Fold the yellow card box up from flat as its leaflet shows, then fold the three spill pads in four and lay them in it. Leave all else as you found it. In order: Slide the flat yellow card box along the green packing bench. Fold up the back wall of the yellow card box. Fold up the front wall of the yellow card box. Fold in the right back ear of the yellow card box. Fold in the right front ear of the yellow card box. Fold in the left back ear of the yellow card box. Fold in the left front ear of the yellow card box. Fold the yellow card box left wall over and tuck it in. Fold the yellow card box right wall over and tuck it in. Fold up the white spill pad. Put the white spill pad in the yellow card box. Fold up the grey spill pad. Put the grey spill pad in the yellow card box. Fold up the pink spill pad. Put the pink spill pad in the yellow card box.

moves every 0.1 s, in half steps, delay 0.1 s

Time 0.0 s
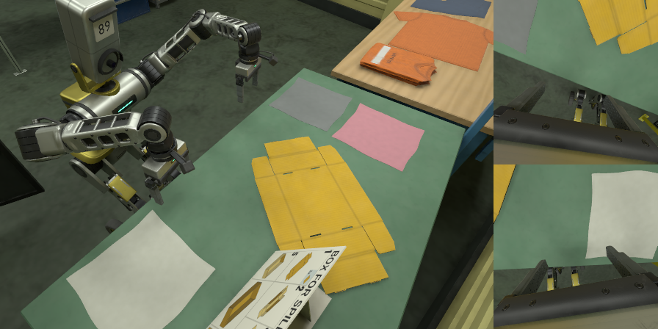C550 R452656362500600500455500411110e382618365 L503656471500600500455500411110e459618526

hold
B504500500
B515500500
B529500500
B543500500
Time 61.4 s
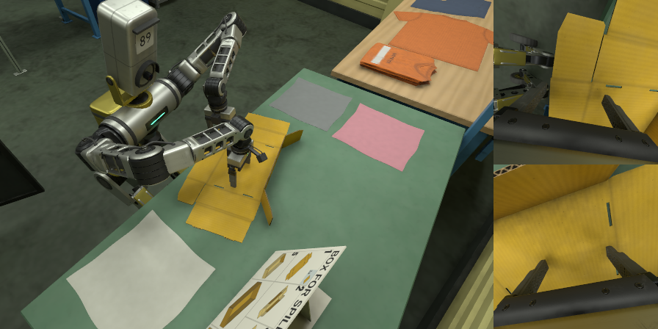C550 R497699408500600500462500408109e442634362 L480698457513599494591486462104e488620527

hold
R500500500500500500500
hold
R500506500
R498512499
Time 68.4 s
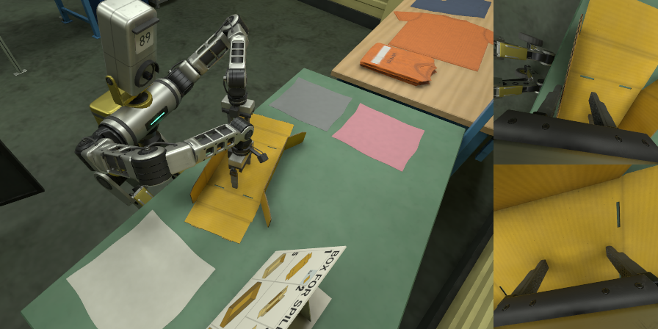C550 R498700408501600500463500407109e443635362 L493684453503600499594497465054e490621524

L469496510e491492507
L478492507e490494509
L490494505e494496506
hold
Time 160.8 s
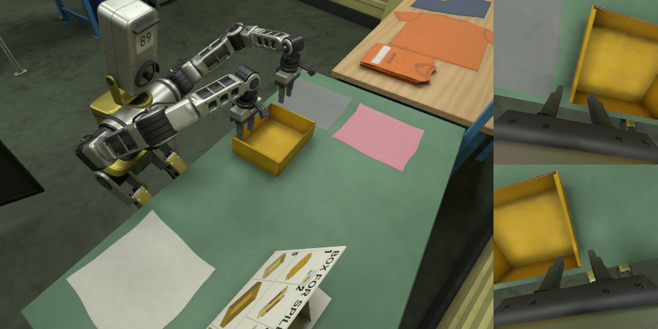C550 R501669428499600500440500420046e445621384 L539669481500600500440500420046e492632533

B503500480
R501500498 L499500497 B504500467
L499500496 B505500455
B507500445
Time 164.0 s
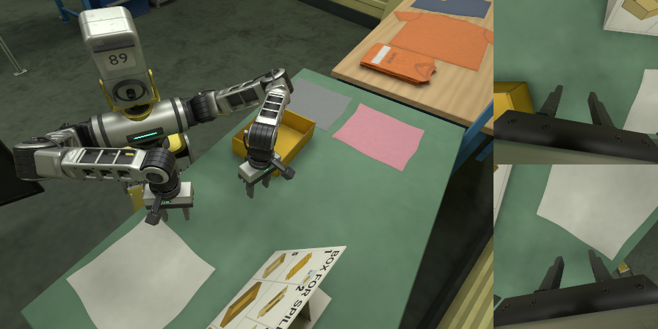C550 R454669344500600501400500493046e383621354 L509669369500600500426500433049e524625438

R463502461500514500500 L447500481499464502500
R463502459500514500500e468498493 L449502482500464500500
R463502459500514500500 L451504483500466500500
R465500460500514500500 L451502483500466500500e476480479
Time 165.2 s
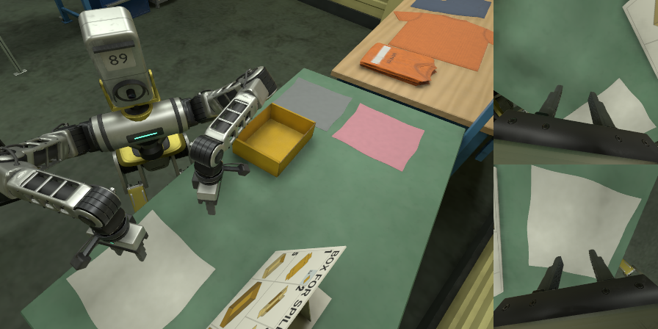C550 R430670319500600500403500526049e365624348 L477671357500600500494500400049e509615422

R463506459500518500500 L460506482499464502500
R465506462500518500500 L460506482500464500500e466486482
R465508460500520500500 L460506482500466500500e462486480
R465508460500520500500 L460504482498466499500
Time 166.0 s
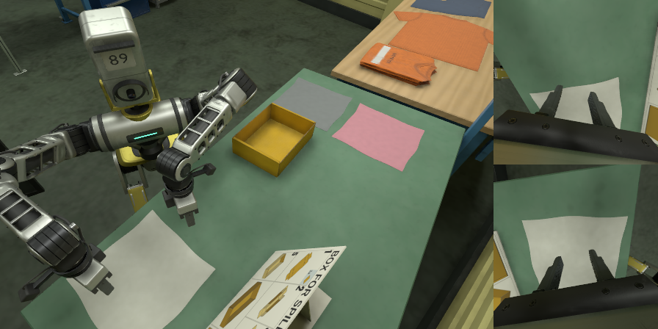C550 R415674302500600500414500552049e358628346 L460673349500600501544500410049e494611412

R482546479500512500500 L467542480500466500500
R483548481500512500500 L467554480500466500500
R485548482500512500500 L471560481500464500500
R486544485500512500500 L474558482500468500500
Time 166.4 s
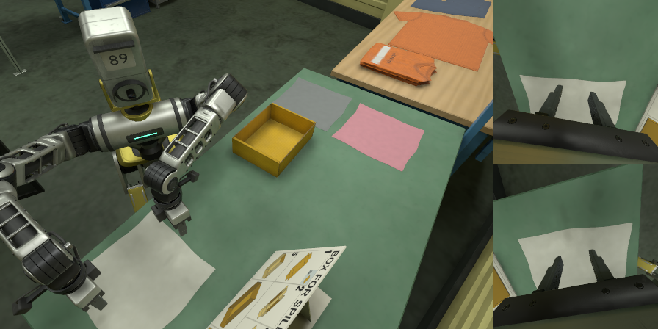C550 R411683297500600500420500560049e357631344 L453681345500600500565500424049e488613407

R493530491 L483536488500480500500
L493514495
hold
R500498500
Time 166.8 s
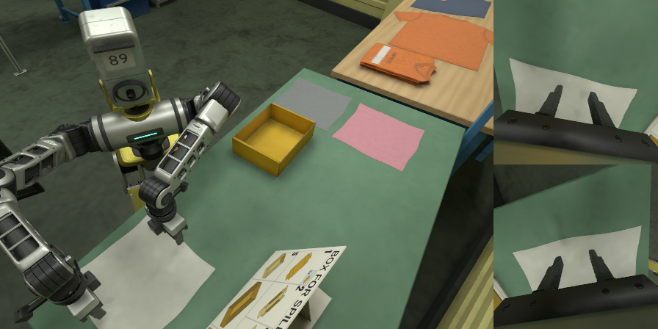C550 R409690295500600500423500564049e356634343 L449690342500600500577500436049e484615402

hold
hold
L500498500
hold
L500498500
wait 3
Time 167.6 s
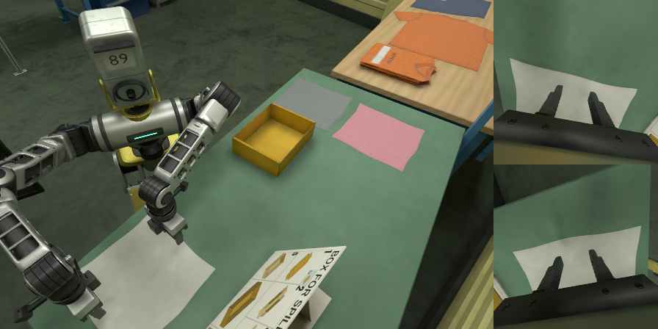C550 R409689295500600500423500564049e356634343 L449689342500600500576500435049e484615403

R500522500 L502522501
R500544500 L502544501e499508491
R498548499 L500548500
R500536500 L498536499
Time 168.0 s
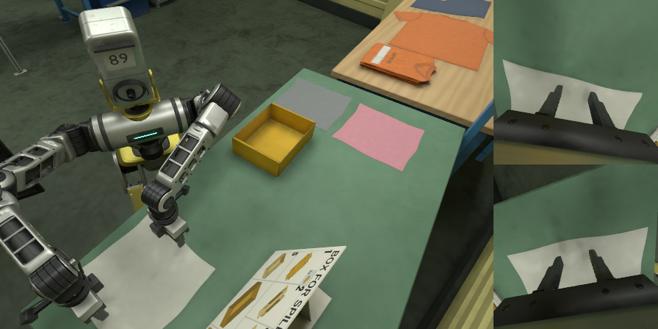C550 R410695295500600500423499564049e355636342 L449695342500600500576500435049e484616402

R500524500 L500524500
R500514500 L500514500
R500506500 L500506500
hold
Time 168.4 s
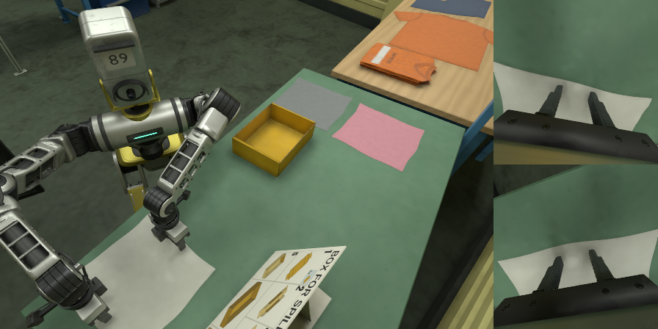C550 R409700295500600500423500564049e355638341 L449700342500600500576500435049e484618400

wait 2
R500500500 L500500500
R500502500 L500502500
R500504500
R500504500 L500502500
R500502500500500500495 L500502500500500500495
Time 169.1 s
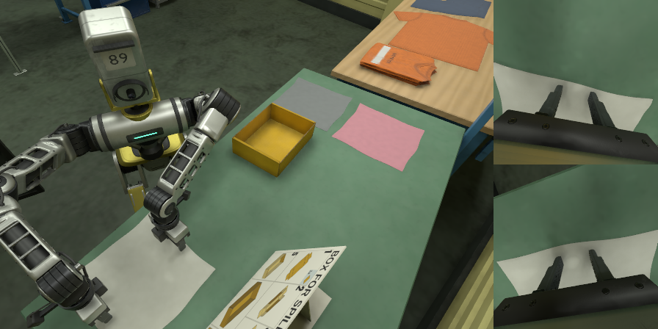C550 R410700295500600500423500564049e355638341 L449700342500600500576500435049e484618400

R500504500 L500504500
hold
hold
L500504500
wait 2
R500506500
hold
R500504500
hold
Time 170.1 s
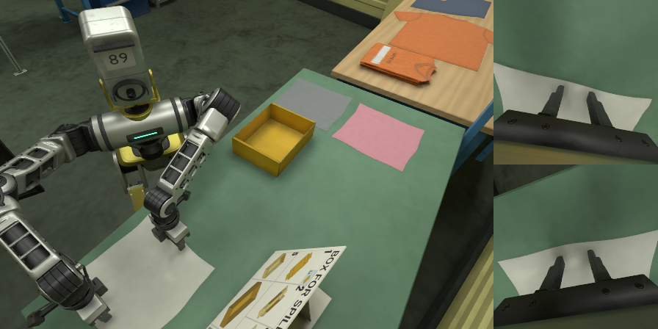C550 R410700295500600500423500564044e355638341 L449700343500600500576500435044e484618400

hold
hold
hold
hold
hold
L500502500
hold
R500506500 L500504500
hold
R500504500
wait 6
R500506500 L500502500
hold
R500504500 L500504500
hold
hold
hold
hold
R500506500
hold
R500504500
L500502500
hold
L500504500
hold
hold
R500506500
hold
hold
R500504500
hold
L500502500
hold
hold
R500506500500500500493 L500504500500500500493
hold
R500504500
R500504500500500500497
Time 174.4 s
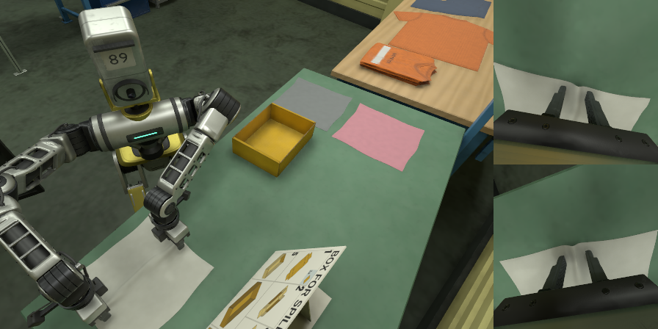C550 R410700295500600500423500564037e354638341 L449700343500600500576500435037e484618400

hold
R500506500
R500506500502500501496 L500502500500500500493
hold
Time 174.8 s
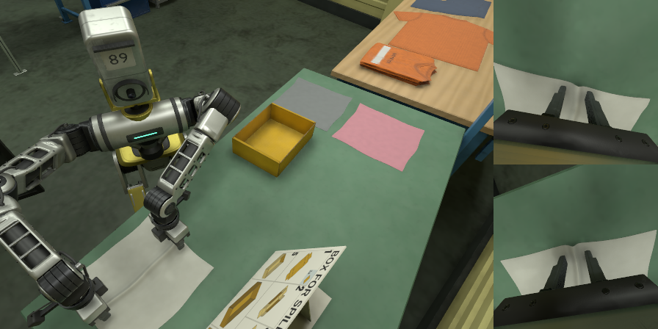C550 R410700295500600499423500564030e354638341 L449700343500600500576500435037e484618400

R500506500500500500497 L500504500
hold
hold
hold
R498504499502500501496 L501504498500500500493
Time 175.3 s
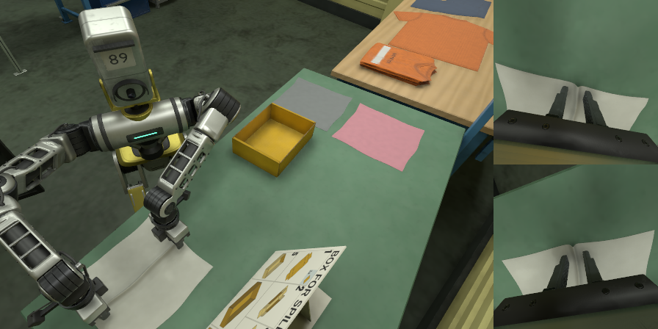C550 R410700295500600499423500564027e354638341 L449700343500600500576500435030e484618400

hold
R500506500500500500497
hold
hold
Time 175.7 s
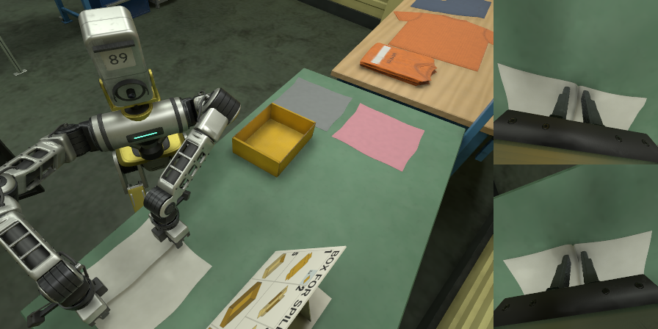C550 R410700295500600500423500564021e355638341 L449700343500600500576500435023e484618400

hold
R500506500502500501496 L500502500500500500493
hold
R500508500501500498497 L500504500
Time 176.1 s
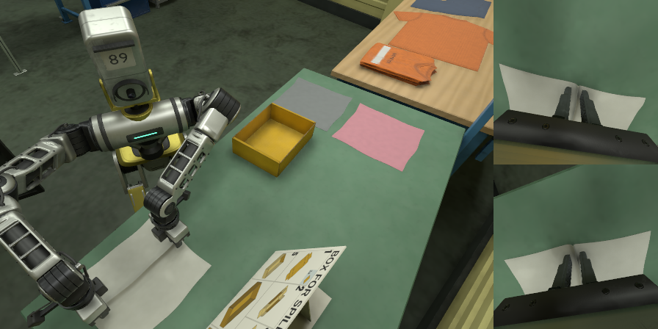C550 R410700295499600500423500564017e355638341 L449700343500600500576500435016e484618400

hold
R500506500500500500496 L503504499500500500494
hold
R500506500502500501497 L500504500500500500497
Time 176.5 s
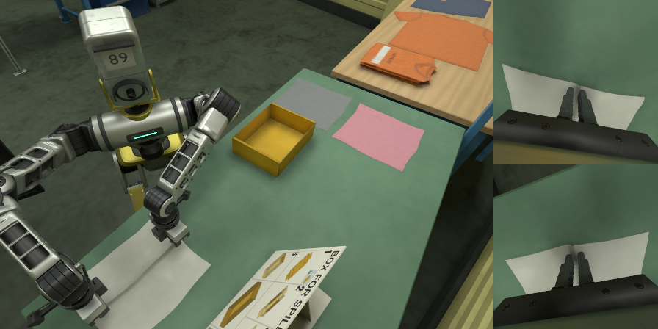C550 R409700295500600499424500564010e354638341 L449700343500600500576500435010e484618400

L500504500
R500508500500500500495 L500504500502500501495
hold
hold
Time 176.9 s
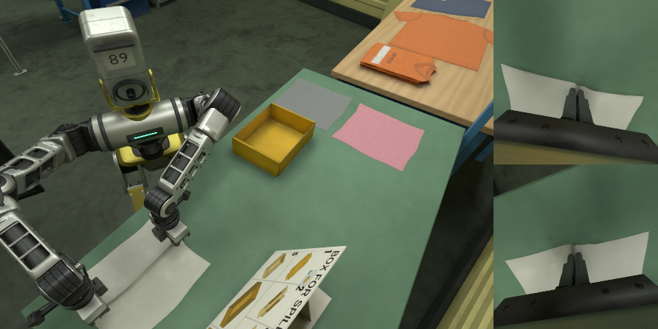C550 R410700295500600499424501565002e354639341 L449700343500600500576500435002e484618400

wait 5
R500496500502500501500 L500494500
R499484502 L500480500
R500468500 L503464499498498499500
R502454501 L502454501
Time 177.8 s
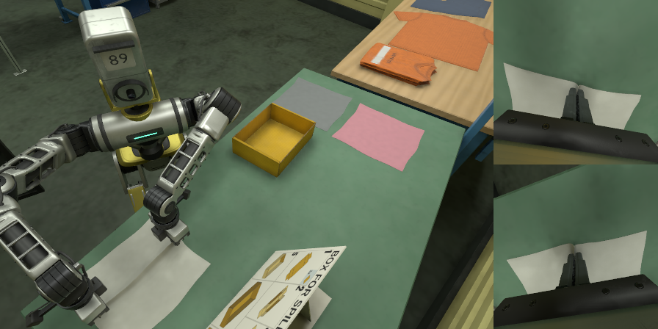C550 R409698295500600500424500565002e354638341 L449698342500600500576500436002e484618400

R507444498 L506446500
R510438497 L511438500
R516434497 L516434497
R522432497 L522432497
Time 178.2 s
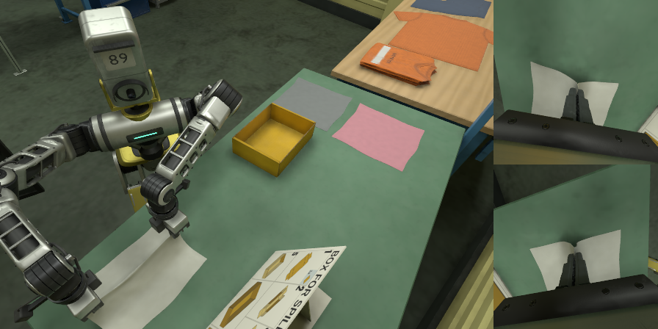C550 R411686295500600500424500565002e357634343 L451685342500600500577500436002e485614404

R529434495 L529434495
R534436495 L534436495e501488515
R536440494 L536442496e500488513
R534446493 L534448495
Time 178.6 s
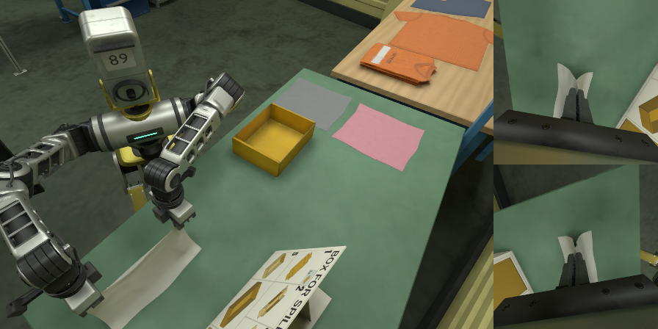C550 R417672294500600500424500565002e366631344 L457671341500600500577500436002e486611407

R530456494 L529456495
R523468495 L523466495
R514478496 L516476497
R507488498 L509486499
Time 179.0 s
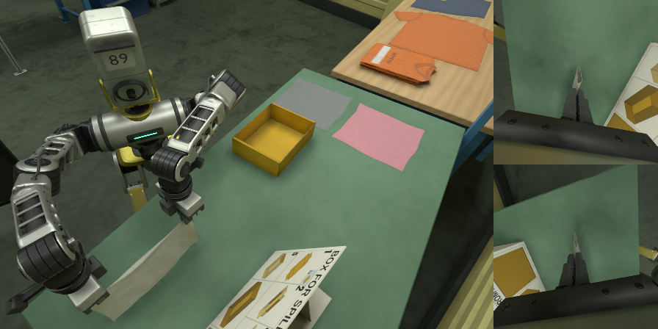C550 R423663293500600500424500564002e381630348 L463662340500600500577500436002e487610409

R503496499
hold
R500500500
hold
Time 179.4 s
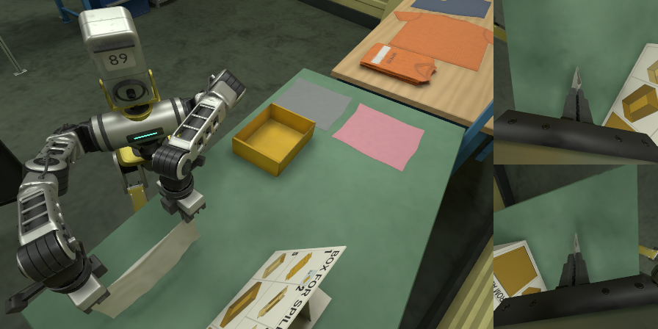C550 R424662293500600500424500564002e385631349 L464661340500600500577500436002e487610409

hold
hold
hold
L500502500
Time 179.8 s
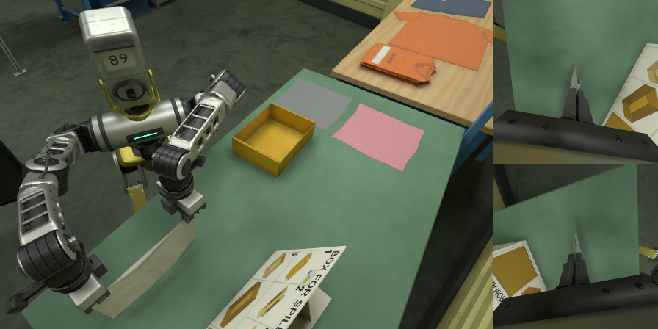C550 R424662293500600500424500564002e385631349 L464661340500600500577500436002e487610409

hold
hold
hold
hold
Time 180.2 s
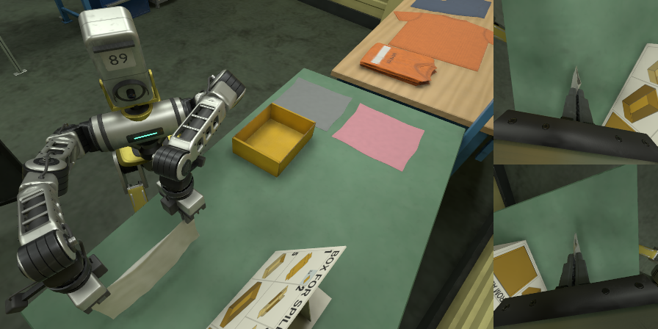C550 R424662293500600500424500565002e385631349 L464662340500600500577500436002e487610409

hold
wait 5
R500510500 L497510501
R497520501 L497520503
R492526506499498497500 L494526506497500497500
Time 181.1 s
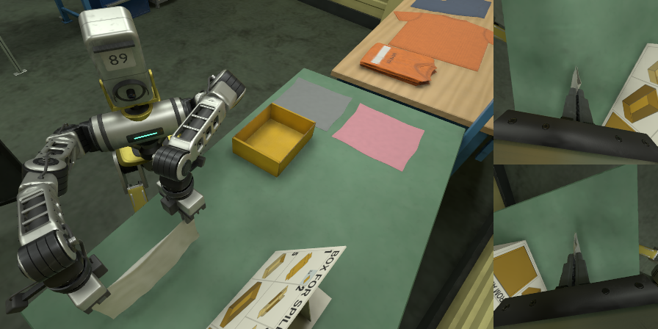C550 R424663293500600500424500565002e384631348 L463662340500600500577500436002e487610409

R488528509496500494500 L488528509496500494500
R483528513493500491500 L483530513493500491500
R479530518491500488500e406484496 L479532516491500488500
R473534522490500486500 L475532523490500486500
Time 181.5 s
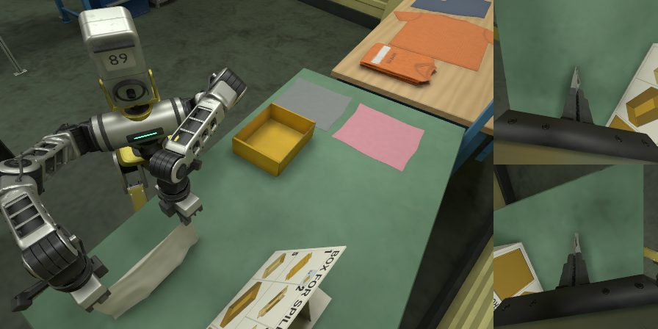C550 R421669295503600497424504564002e369629346 L461668342504600497577495436002e488609410

R467538527488500485500 L469538527488500485500
R464544530486500485500 L464544530486500485500e465474520
R460548535487500483500 L461546533487500483500e456474516
R457550538487498483500 L458548536485500482500e460484505
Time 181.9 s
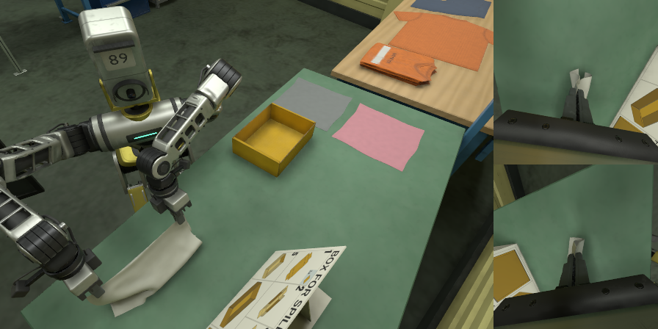C550 R415677300514598488425518564002e348628347 L455677348514598488576481437002e483604414

R455550537485498482500 L455550537485500482500e458488500
R457550538485500482500 L456550535485500482500
R458548536487500483500 L458546534485500482500e437492497
R461542533486500485500 L461542533486500485500e453504490
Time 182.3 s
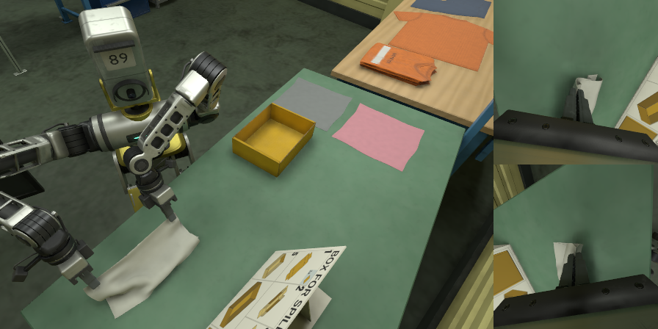C550 R406687308527594478428535560002e326634352 L446687355527593477572464440002e473601415

R465538532488500485500 L466538530488500485500e464512481
R469530527489500488500 L469532527489500488500e470514477
R473524522491498490500 L473524522491500488500e473512480
R481516517494498494500 L481516517494500492500e482512485
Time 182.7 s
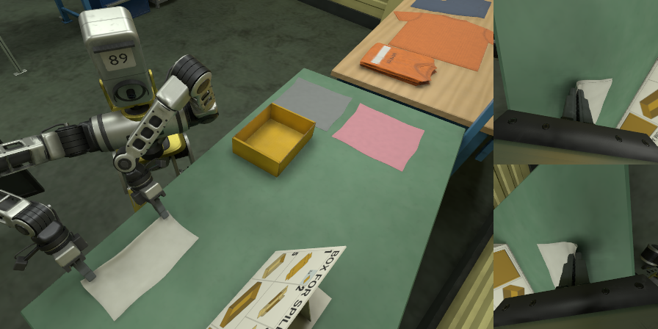C550 R398695315537588469433548557002e311644359 L438695362537587469567451444002e464603412

R488510511498500495500 L488510511e491510490
L494504504498500499500e498504495
L497500501
R500500500
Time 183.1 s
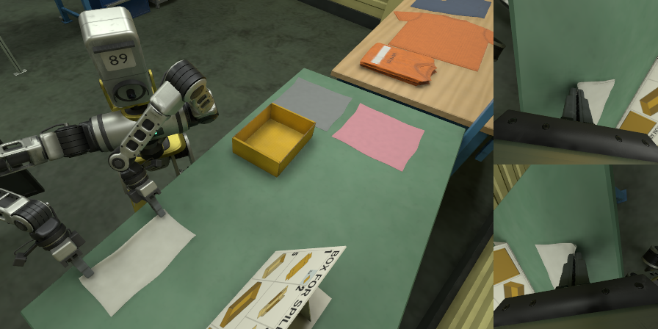C550 R395698317541585467435552555002e306648363 L435698364541585466565447446002e461604409

hold
R500500500498500499514 L500500500500500500514
R497498501 L499498502
R495496502500500500509 L497496503500500500512
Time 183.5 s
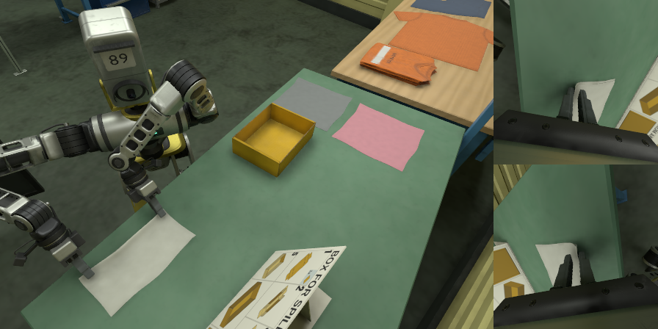C550 R395698317541585466435553555016e306648363 L435698364540585466565447446016e461604409

R491492507 L492492506
R488490511500500500503 L486490510500500500503
R482486515503500503500 L482484515501500503500
R477480517506500506507 L478478520506500506507
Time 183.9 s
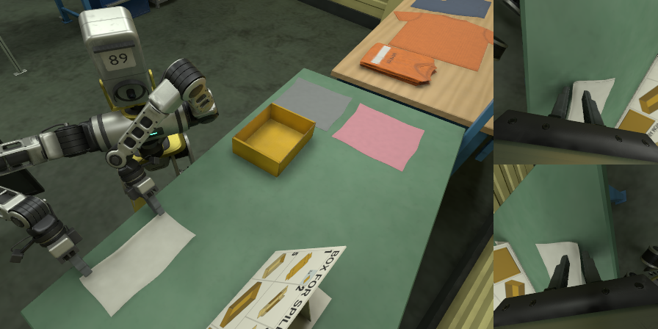C550 R393696319540585467435552555025e304649364 L433696366540585466565447445026e461604410

R479466518511500512500 L479466518512500513500
R482454515516500521508 L480454514517500519508
R491440507520500526500 L490442509519500524500
R497434501524500528506e554428473 L499436502522500527505
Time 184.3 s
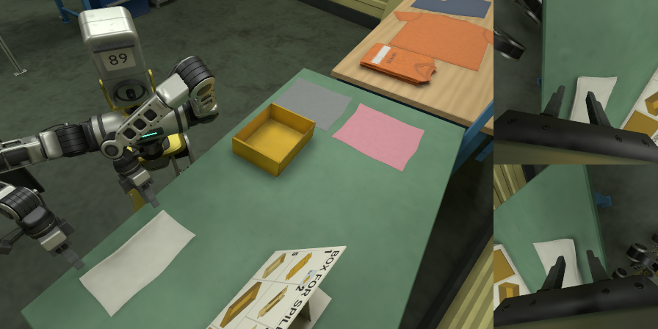C550 R389688322530592475430539559040e305646365 L428688370531592474570460441041e467603412

R506436496524500530500 L506436494524500530500
R512444491522500527500 L510444491524500528500
R510466495515500518500 L509466493516500516500
hold
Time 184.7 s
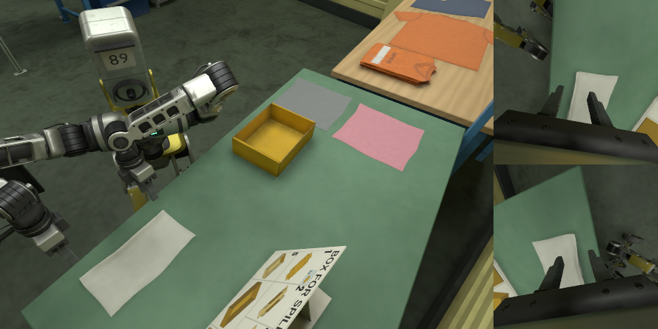C550 R390675321512599491424515564046e318632358 L430675369511599490576485436046e482606412

R498500499 L499500502500500500500
hold
L500500500
R500500500500498500500 L501500496500498500500
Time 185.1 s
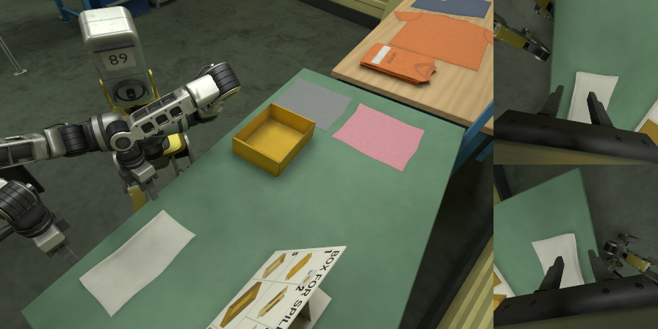C550 R390674321510599492424513564046e321630358 L430675369511599491576486436046e484606412

R502500505497488501500 L509500482502486501500
R507502509497476503500 L519502464503474503503
R509504510497470503500 L524502457503470503500
R511502510497468503500 L524502457503470503500
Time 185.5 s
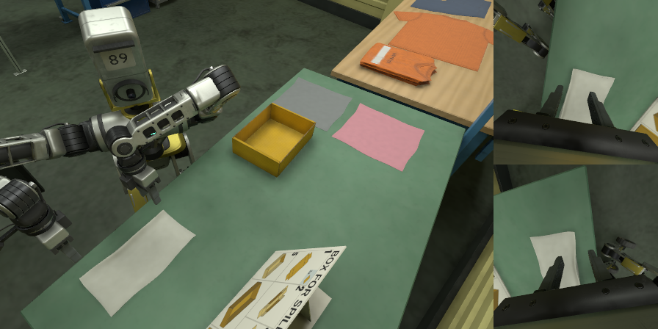C550 R391675322510599492417513554046e321630357 L433675364510599494583488446049e484607410

R511502512497468503500 L521504459505468504500
R511504512496470505503 L518506460505468504500
R513506511496470505500e509492499 L516506461503470503500
R515506512496470505500 L517504464503470503500
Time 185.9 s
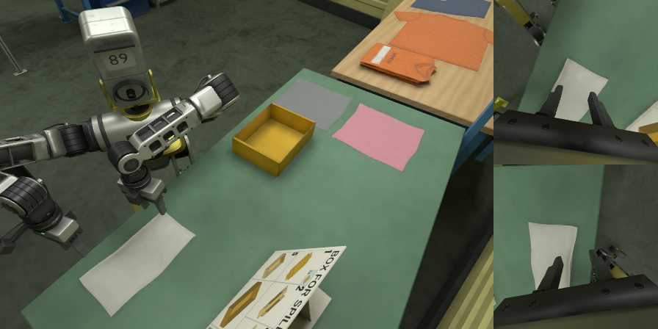C550 R393676325509599491406511533049e322631356 L437675355508600500594492466049e483611406

R514506514497468503500 L515506463503468503500e486510485
R515508512499468504500 L513508462503468503500
R515508512497470503500 L510508465503470503500
R517508512496470505500 L510508465505470504500
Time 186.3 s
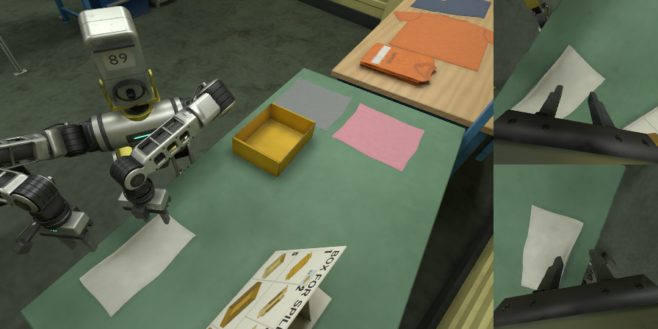C550 R397677327508599491401509510049e324630356 L440677347505600504599495489049e480613403

R515508512496470505500 L508508467505468504500
R515510512497470503500 L505510468503468503500
R517510512497470503500 L504512470504470501500
R519512513497470503500 L502512471503470503500
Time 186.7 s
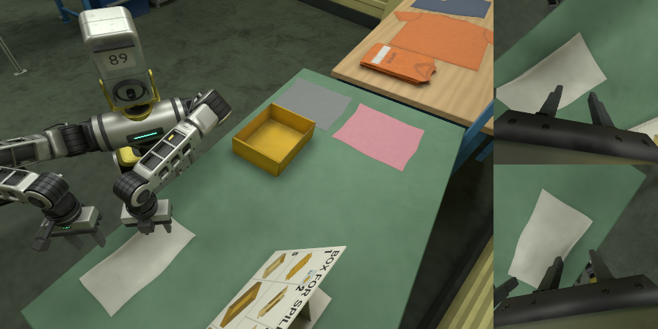C550 R400679330507599490401506488049e326630354 L441679340501600508599498512049e478618398

R519512513496468505500 L500512470503470503500
R519512513496468505500e517494495 L497512471503468503500
R519512513499470504500 L494514475505468504500
R519514513499470504500 L492514476505470504500
